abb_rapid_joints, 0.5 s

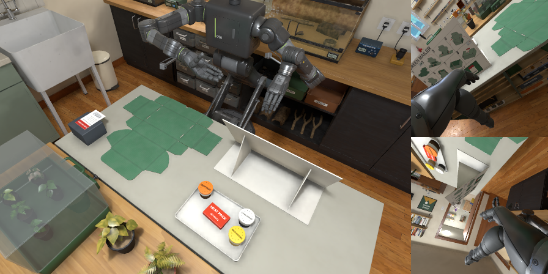R joints 89 20 -80 90 -43 23 -37, 509 176 1140, 21 85 49, -19 52 -83, 96, tips 15 -12 123, 21 106 124, 4 106 125, -13 107 122, -28 104 102. L joints -8 54 41 137 64 -97 20, 327 398 946, 0 0 -100, -100 0 0, 96, tips 15 12 123, 21 -106 124, 4 -106 125, -13 -107 122, -28 -104 102. Torso joints 249. Base. Camera 1211 633 1660, -55 -37 -75, -57 82 1
T_ROB_R: MoveAbsJ [88.9,20.0,-80.2,89.6,-42.6,23.0,-36.9], vmax, fine, tool0;
T_ROB_R: g_MoveTo 96.0;
T_ROB_R: Set_thumb [15.0,-12.1,123.1];
T_ROB_R: Set_index [21.1,105.7,124.2];
T_ROB_R: Set_middle [3.9,106.3,125.3];
T_ROB_R: Set_ring [-12.5,106.7,121.6];
T_ROB_R: Set_little [-28.2,104.4,102.2];
T_ROB_L: MoveAbsJ [-7.8,53.8,40.8,137.3,64.3,-97.2,19.5], vmax, fine, tool0;
T_ROB_L: g_MoveTo 96.0;
T_ROB_L: Set_thumb [15.0,12.0,123.1];
T_ROB_L: Set_index [21.1,-105.6,124.2];
T_ROB_L: Set_middle [4.0,-106.2,125.3];
T_ROB_L: Set_ring [-12.6,-106.9,121.5];
T_ROB_L: Set_little [-28.2,-104.4,102.2];
Set_torso [248.8];
Set_base [0.0,0.0,0.0];

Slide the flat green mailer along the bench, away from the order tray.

T_ROB_R: MoveAbsJ [81.2,25.1,-76.3,86.3,-4.6,-11.5,-7.1], vmax, fine, tool0;
T_ROB_R: Set_thumb [14.9,-12.0,123.1];
T_ROB_R: Set_ring [-12.6,106.7,121.6];
T_ROB_L: MoveAbsJ [-7.9,53.7,40.7,137.3,64.2,-97.2,19.5], vmax, fine, tool0;
